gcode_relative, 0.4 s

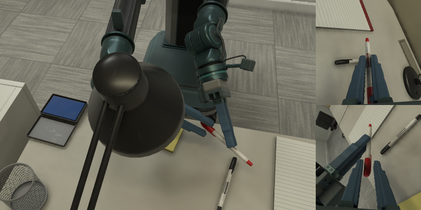R 846 134 105, 1 88 -48, 46 -43 -78, 20. L 869 195 99, 76 40 -50, 63 -30 71, 9. Camera 1227 105 659, -60 -12 -79, -20 98 0

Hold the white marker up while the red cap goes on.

T1 G91 G1 X-1.8 Y-41.4 Z7.0 A2.0 B1.3 C-1.8 S19.6
T2 G91 G1 X7.4 Y-6.5 Z-5.6 A7.0 B6.1 C-8.7 S0.5
